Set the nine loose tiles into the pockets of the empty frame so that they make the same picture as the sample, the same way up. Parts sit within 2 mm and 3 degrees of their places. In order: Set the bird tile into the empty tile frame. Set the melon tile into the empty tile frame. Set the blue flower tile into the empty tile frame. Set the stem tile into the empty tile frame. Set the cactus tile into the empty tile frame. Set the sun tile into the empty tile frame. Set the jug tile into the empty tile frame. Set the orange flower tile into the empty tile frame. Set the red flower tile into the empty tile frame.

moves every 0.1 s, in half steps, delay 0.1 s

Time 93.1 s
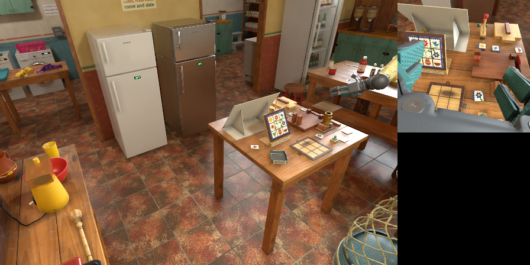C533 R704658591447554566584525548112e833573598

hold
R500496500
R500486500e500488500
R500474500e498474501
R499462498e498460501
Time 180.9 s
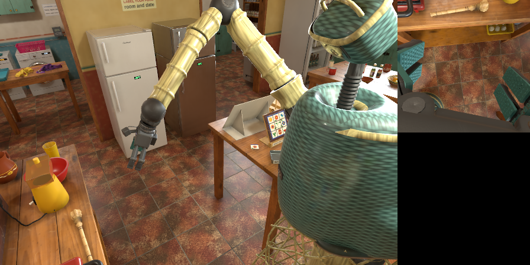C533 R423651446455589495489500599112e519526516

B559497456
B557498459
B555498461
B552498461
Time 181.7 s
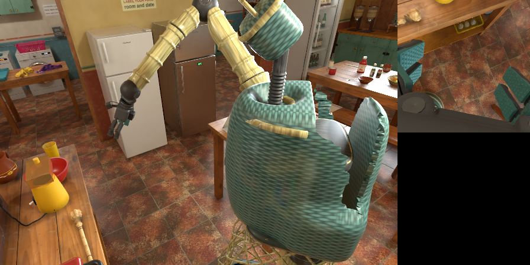C533 R392651506456589507516500599112e504526545

R501498497 B538499471
B534499474
B531499477
B528500480
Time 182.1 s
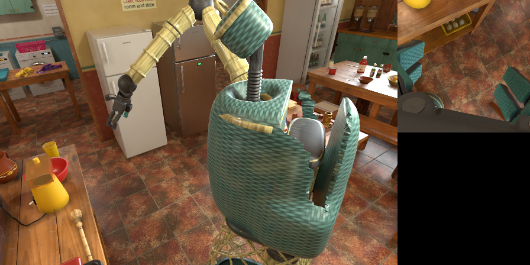C533 R386651524456589511524500597112e501526555

B524500483
R498500497 B520500485
B517500487
R503498496 B513500489
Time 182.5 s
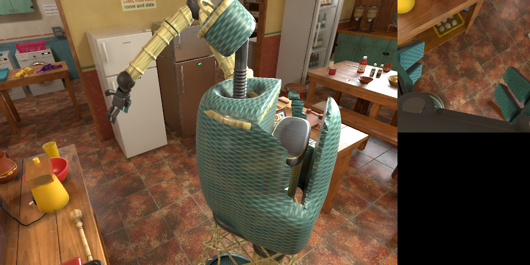C533 R382651537457589513529500596112e498526561

B509500492
B505500494
hold
B503500496
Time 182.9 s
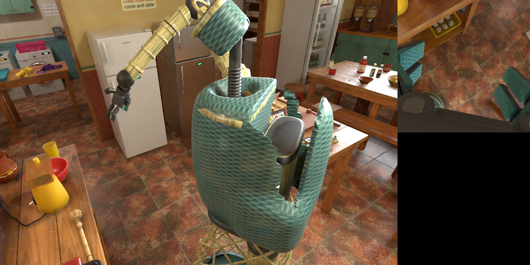C533 R381651540457589514530500595112e498526563

B506500494
B510500493
B515500491
B519500489
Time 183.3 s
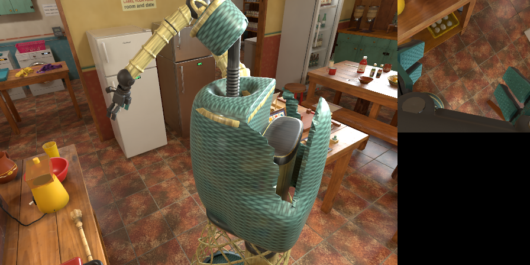C533 R381651545457589515532500595112e497526566

B523500486
B527500484
B531500482
B535499479
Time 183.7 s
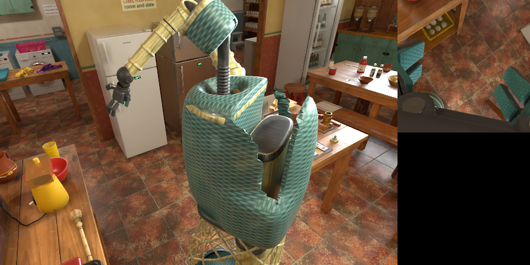C533 R377651557458589517536500593112e494526573

B538499476
R501500502 B541499476
R501500502 B545499473
B548499470
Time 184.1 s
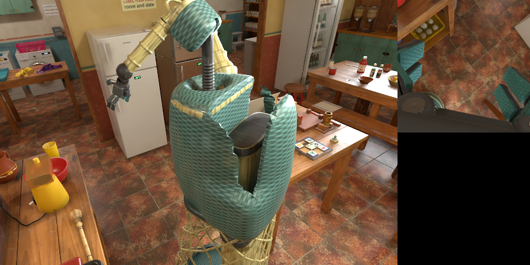C533 R373651577459589520543500590112e490526586

B551499468
B554498466
B556498464
B558498464
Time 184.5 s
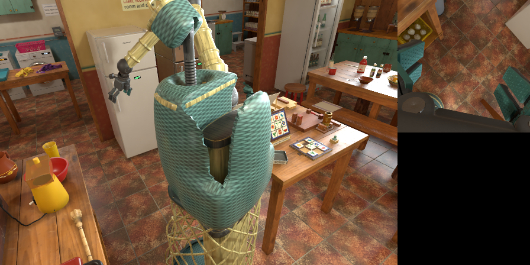C533 R369651605462589524552500586112e487526602

B561498463
B563498461
B564498460
B566498459
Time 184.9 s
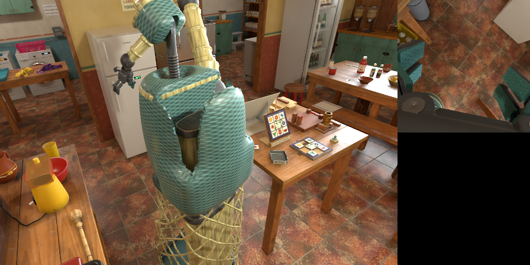C533 R368651642465589528562500578112e484526621

B567497458
B568497457
B569497458
B570497457
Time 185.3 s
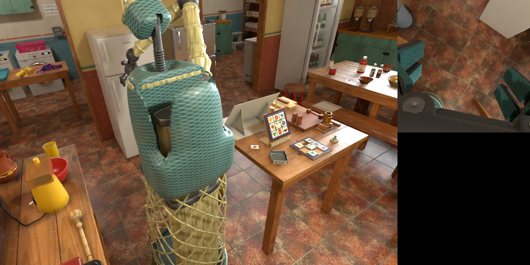C533 R372651678469589533572500570112e485526642

B570497457
B570497457
B570497457
B569497458
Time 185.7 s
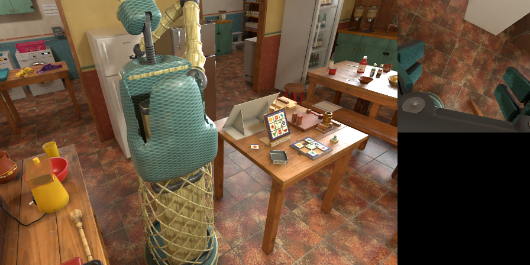C533 R379651709473589536579500561112e488526664

B568497458
B567497459
B566497460
B565497460
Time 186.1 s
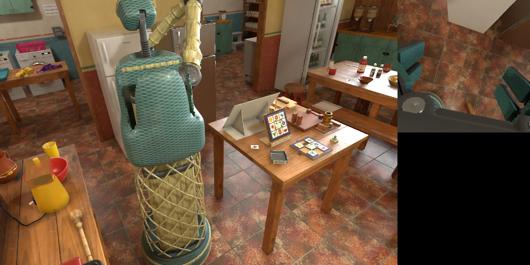C533 R392651743478589539587500550112e493526684

B563497461
B561498463
B559498465
B557498465
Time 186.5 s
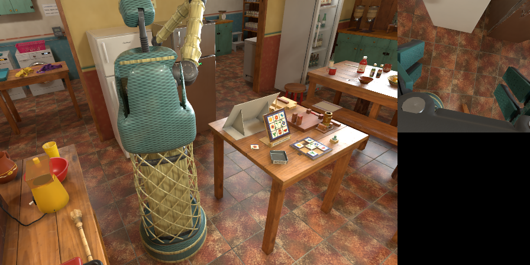C533 R409651776483589542592500538112e501526701

B554498467
B551498469
B549498471
B546499474
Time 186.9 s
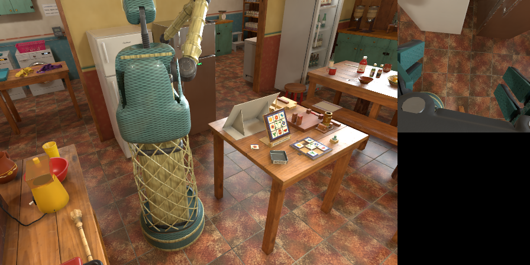C533 R425651799487589543596500529112e509526715

B542499476
B539499477
B536499479
B532499482
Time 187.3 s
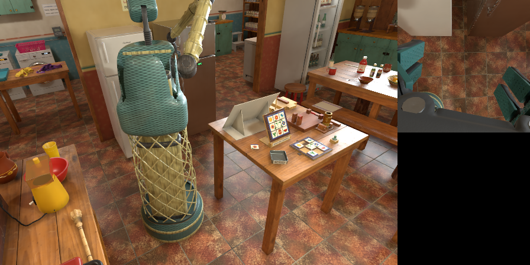C533 R437651814490589544597500522112e515526726

R497500499 B528499484
B524500487
B520500490
B516500491
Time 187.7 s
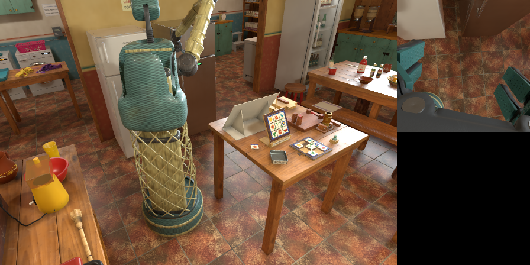C533 R446651824492589544598500518112e519526732

B512500492
B508500494
hold
B501500495
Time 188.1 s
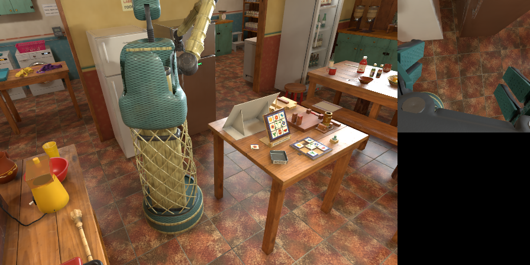C533 R449651829493589544599500516112e521526735

B500500489
B499500481
B499500474
R503498498 B500500466
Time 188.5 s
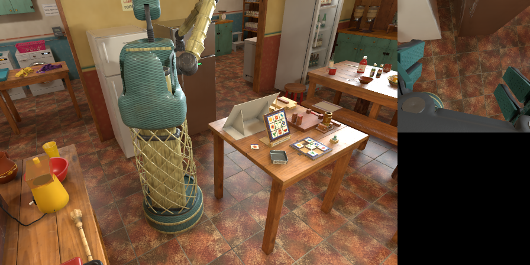C533 R456651827495589545599500512112e525526730

B500500459
B500500452
R501500497 B500500446
B500500440
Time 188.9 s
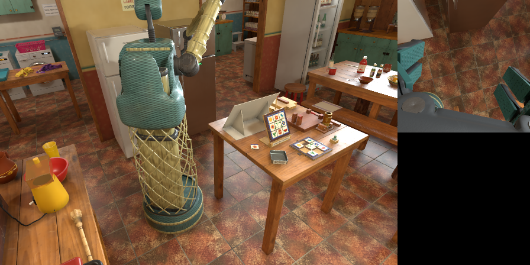C533 R480651821501589545600500499112e537526714

R502498499 B500500434
B500500429
B500500425
R499500498 B499500422
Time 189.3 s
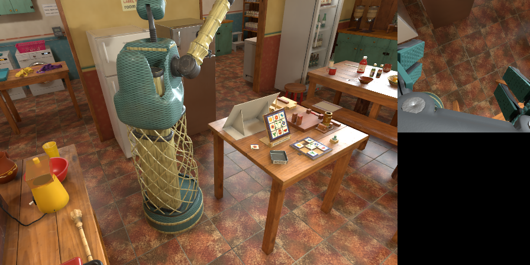C533 R515651806509589544598500479112e550526688

B499500419
B500500417
R499498498 B500500416
R500500500 B500500416
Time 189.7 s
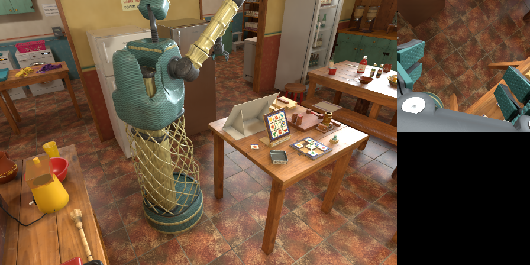C533 R552651777520589540590500456112e557526655

B500500417
B500500418
B499500420
B499500423
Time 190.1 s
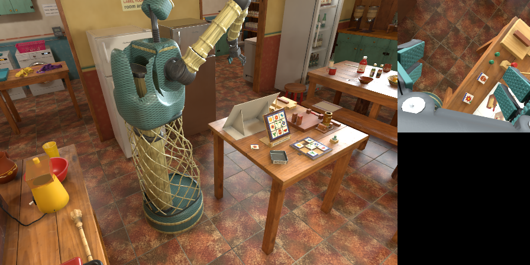C533 R581651741529589534576500435112e556526621

B500500427
B500500431
R499500503 B500500436
B500500442
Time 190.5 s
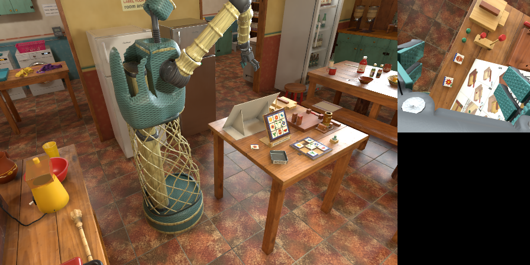C533 R599651704536589527561500421112e549526593

B500499448
B500499455
R499500503 B500499462
R498500505 B499499470
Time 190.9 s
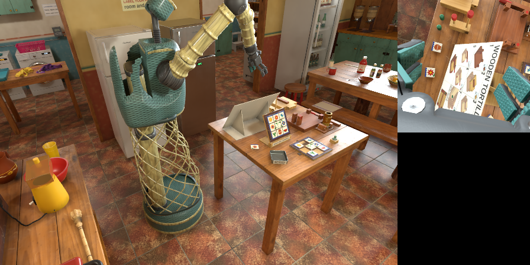C533 R606651677539589522548500412112e541526576

B499499478
B500499486
R500500504 B500499493
hold
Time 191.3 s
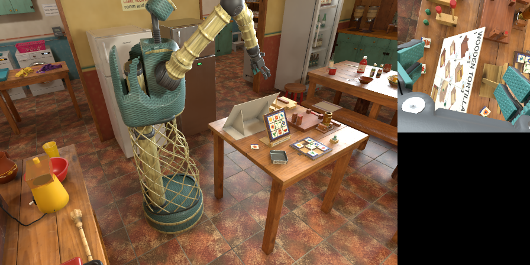C533 R608651666541589519543500410112e538526571

hold
R498498501
hold
hold
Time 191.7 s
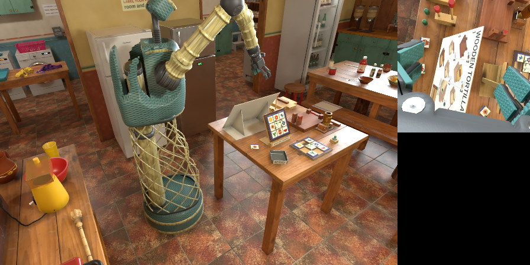C533 R608651666541589519543500410112e538526571

hold
R500510509504510503500 B500500500
R498522517510522506500
R498540529518536511500
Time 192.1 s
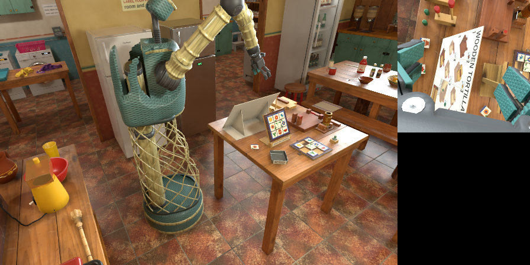C533 R608652667541589519538502408112e539526575

R498554538521548513500
R498560542525554516500e519512579
R497560543525556516500e518516577
R496562541525558516500e516516583
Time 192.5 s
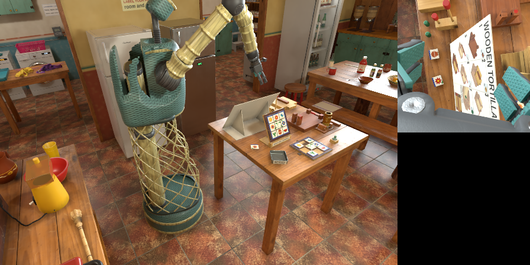C533 R607664675538590520502520402112e543529590

R498560542527558515500
R498560542527558515500
R497560543527558515500
R496558541527558515500
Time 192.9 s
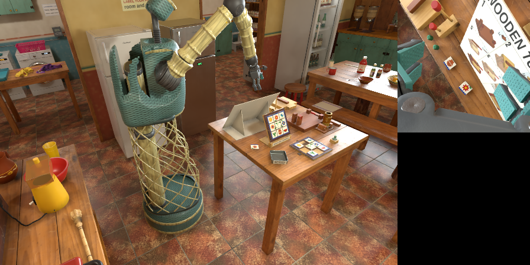C533 R607677684537591521458536417112e544532610

R496556539527556515492
R498556538525556516500e485524605
R498556538525558516478e481528609
R498556538525560516500e476532609
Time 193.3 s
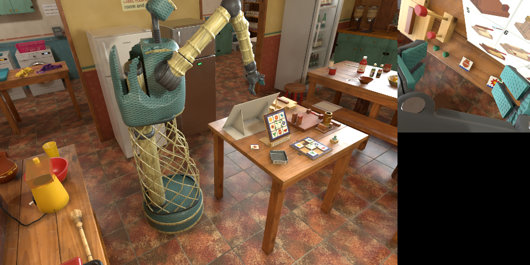C533 R607690693535591523424542451101e542537633

R496552539522558515482e485536591
R495552537515558519500e514546545
R501550534509560520500e539554508
R500552530500560525500e559566483
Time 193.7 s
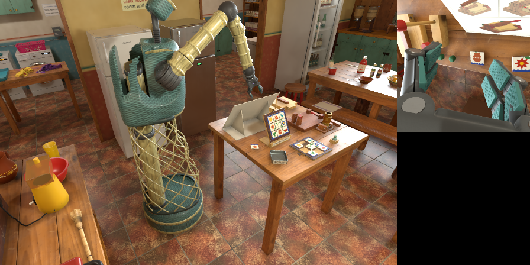C533 R606701701533592520406535495076e545547643

R500548528491558528500e563574481
R495544528483554530500e558582488
R494540526477550533500e549588505
R493540524476550534500e540594519
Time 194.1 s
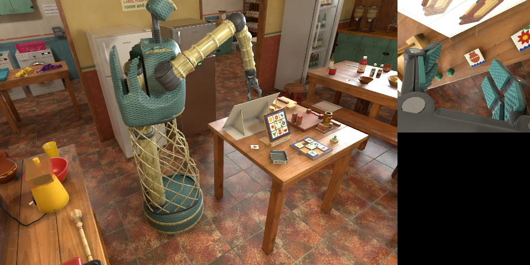C533 R606712707518598501407517533076e557564641

R496540525476550534500
R496540525477550533500
R494538526477550533500
R495540524477548533500
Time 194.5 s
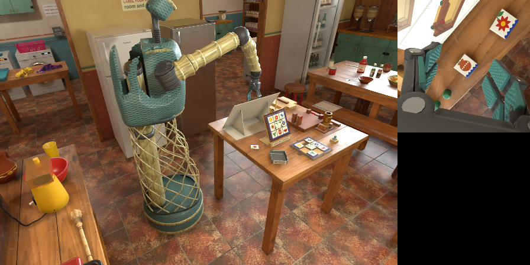C533 R605720712489598482424503565076e563586648

R497542523478544531500
R497546515487532521500
R499546507494516510500
R500528500497506502500
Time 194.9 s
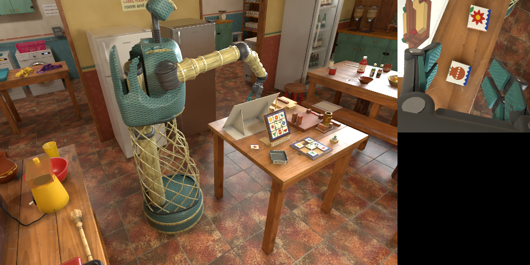C533 R604729717464590477445499583076e564608653

hold
R500500500
hold
R500498500502500499500
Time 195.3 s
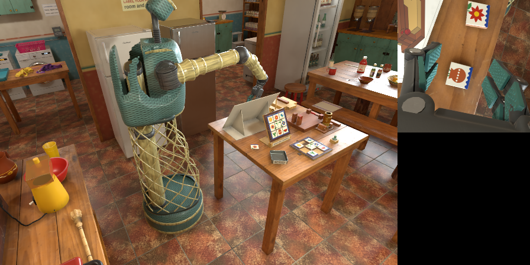C533 R604732717463590476446500584076e564609654

R500486504506500494500
R499478510509500491500
R498498508501500497500
R497524504495498507500
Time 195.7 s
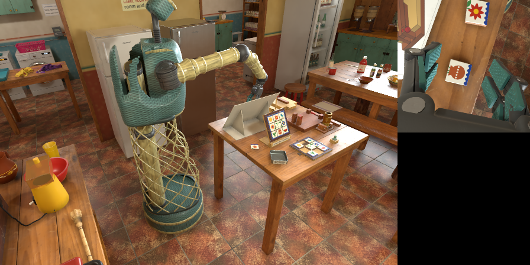C533 R604729718467592479446499584076e564605654

R499528503493498508500
R501512502497500504500
hold
hold
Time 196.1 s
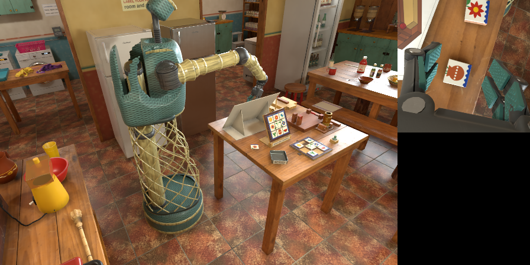C533 R604733719463590476445500584076e564611655

hold
hold
R504502503
hold
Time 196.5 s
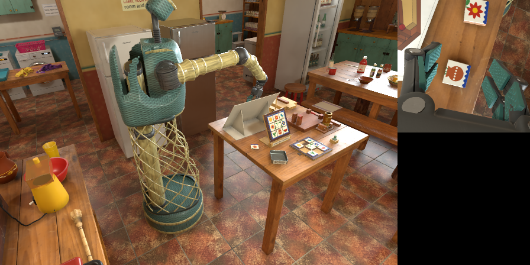C533 R604733719463590476445500584076e564611655

hold
R500516500500500500494
R500532500500500500488
R499544498e501538502
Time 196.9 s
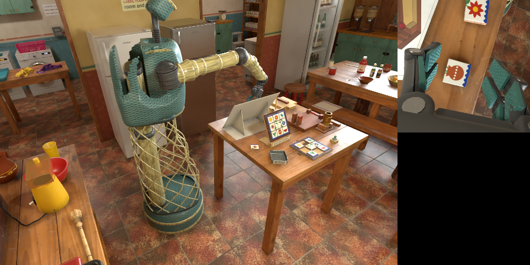C533 R604735719463590476445500584065e564615656

R500544500e501542502
R498540501
R498530501
R500516500
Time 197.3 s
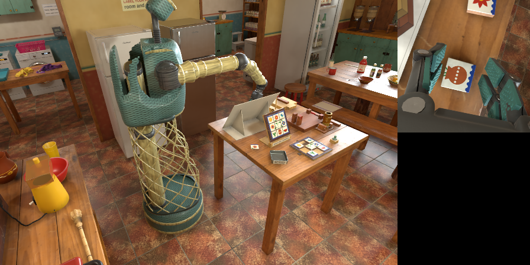C533 R604744719463590476445500584064e563622656

hold
hold
R500500500499500498460
R500500500499500498460
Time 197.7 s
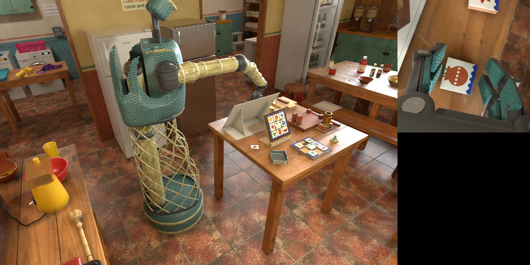C533 R604745719464590476445500584060e563623657

R500500500500500500460
R499500498500500500490
R499500498500500500490
R500500500500500500490
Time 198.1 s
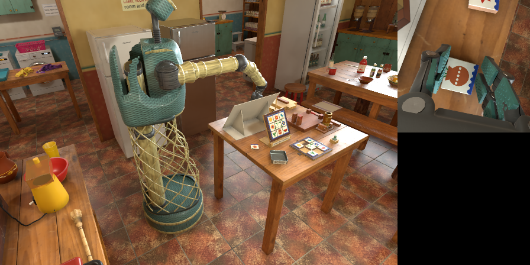C533 R604745718464590476445500584051e563623657

hold
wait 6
R497498499
hold
R500498500
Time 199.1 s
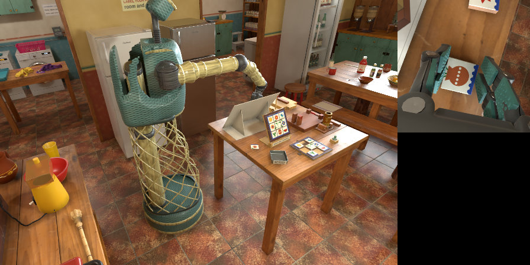C533 R604745718464590476445500584051e563622657

hold
hold
R500478500
R503454496502504499500
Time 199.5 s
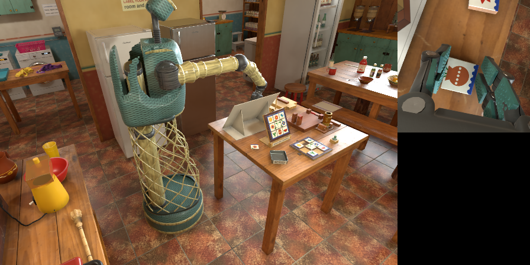C533 R604744718464590476445500584051e563621657

R511426482505516493500
R518408467508530486500
R527394455512540480500e518354421
R531394448514544476500e509354414
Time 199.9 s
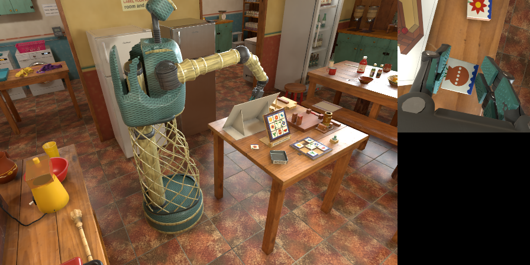C533 R608726712470595487462500593051e566596646

R531394446514546476500
R531394446514548476500
R532396447514548476500
R533396445514548476500
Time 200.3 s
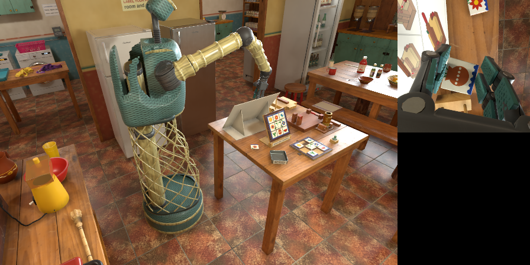C533 R615704701488599506496494600051e563566630

R531396446514546476500
R534396446512546477500
R532396447512546477500e438400466
R532396447514546476500
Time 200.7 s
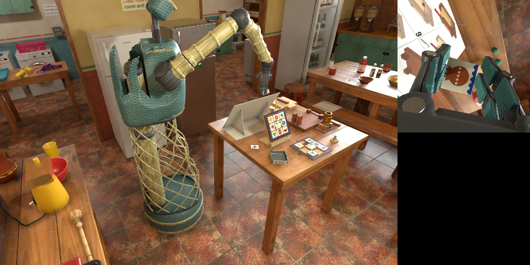C533 R622682689509598517528481594051e551542621

R532398443514548476500
R537402438512548477500
R542414431512548480500
R549430420512550484500
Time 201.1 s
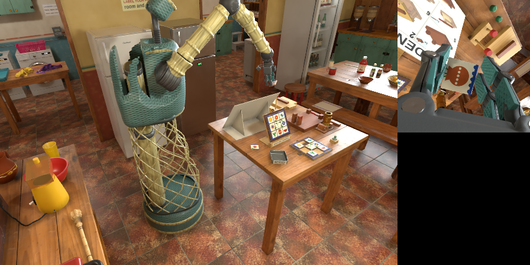C533 R629663677530593520552467579051e535525619

R556454407511548491500
R558476399510546497500
R560492395509544500500
R560498395510542501500e520508470
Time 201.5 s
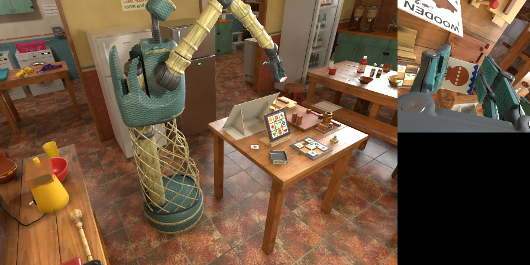C533 R642654654542590514576457549051e532522616

R559500396511540503500
R559502393511540503500
R560502395510540501500
R560506398512540500500
